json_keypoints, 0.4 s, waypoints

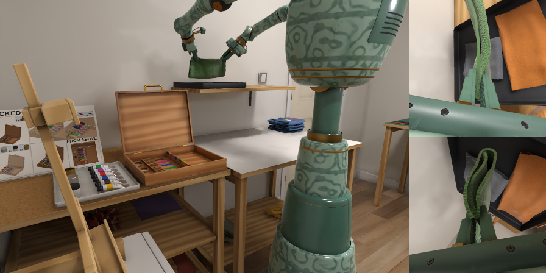R 692 -40 505, 42 60 -68, -72 -23 -65, 9. L 693 150 502, 38 -62 -69, -71 28 -64, 9. Base. Camera -522 945 397, 80 -56 -23, -57 -82 0
{"right": {"points": [641.3, -111.4, 586.7, 702.4, -36.3, 514.3, 681.6, -43.0, 495.6]}, "left": {"points": [646.9, 223.4, 584.9, 682.5, 153.5, 492.9, 702.9, 145.5, 511.3]}, "base": [0.0, 0.0, 0.000]}

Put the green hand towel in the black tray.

{"right": {"points": [593.8, -110.1, 518.7, 661.2, -35.9, 451.4, 642.8, -42.0, 431.8]}, "left": {"points": [603.1, 224.7, 515.3, 645.4, 153.5, 427.4, 663.4, 145.6, 446.7]}}
